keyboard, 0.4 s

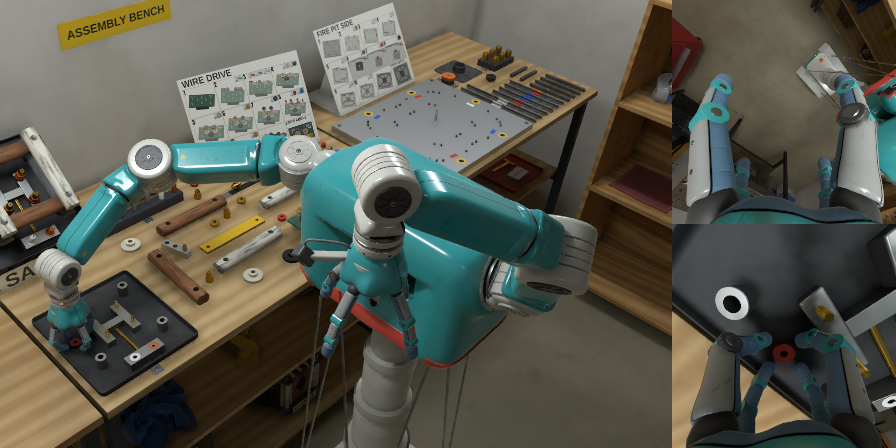R -506 1221 1092, 0 100 1, 79 1 -61, 40, tips 0 -27 123, 25 0 123, 0 27 123, -24 0 122. L 82 664 650, -1 100 0, -73 0 68, 126, tips 0 73 123, 73 0 123, 0 -73 123, -73 0 123. Base. Camera 1240, 4 62 79, 100 -6 0

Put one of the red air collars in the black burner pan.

R> s1 x5 thumb 0 2 1 index -3 0 1 middle 0 -5 1 ring 3 0 1
